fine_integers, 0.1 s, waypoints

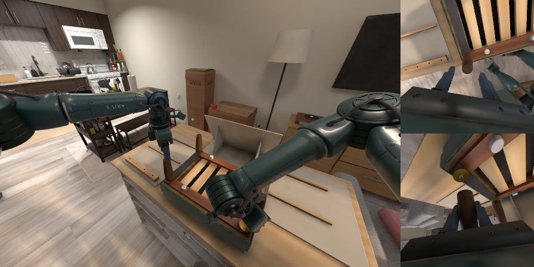R 345 -165 180, 28 -58 -76, 89 45 -1, 36. L 519 139 251, 1 0 -100, -90 -44 0, 56. Base. Camera 119 2 582, 86 1 -52, 1 -100 0
34512,-16513,17950,13124,21315,-4981,3556,51922,13932,25107,-26687,16567,-101,5582,0,0,0

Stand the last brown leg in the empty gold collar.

34365,-16266,16316,13270,21311,-4930,0,51964,13760,25256,-26685,16565,-107,5582,-19,-28,0
